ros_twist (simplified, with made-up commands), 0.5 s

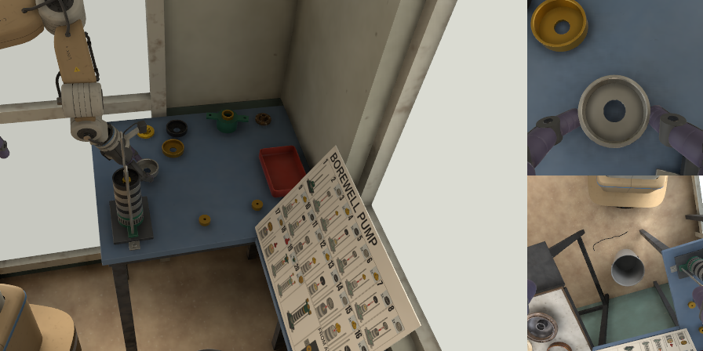R 340 -66 443, 0 0 -100, 0 100 0, 126, tips 0 -74 146, 0 74 147. L 447 364 34, 41 29 -87, 58 -82 0, 51, tips 0 33 146, 0 -34 146. Base. Camera 714 -536 1080, 2 67 -75, 99 9 11

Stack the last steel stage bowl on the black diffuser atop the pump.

right_twist: {linear: {x: 0.000, y: 0.000, z: 0.000}, angular: {x: 0.00, y: 0.00, z: 0.00}}
right_gripper: {position: 0.126}
right_thumb: {thumb_x: 0.000, thumb_y: 0.000, thumb_z: 0.000}
right_index: {index_x: 0.000, index_y: 0.000, index_z: 0.000}
left_twist: {linear: {x: -0.083, y: -0.003, z: 0.187}, angular: {x: 0.00, y: 0.01, z: 0.00}}
left_gripper: {position: 0.036}
left_thumb: {thumb_x: 0.000, thumb_y: 0.000, thumb_z: 0.000}
left_index: {index_x: 0.000, index_y: 0.000, index_z: 0.000}
cmd_vel: {linear: {x: 0.000, y: 0.000}, angular: {z: 0.000}}
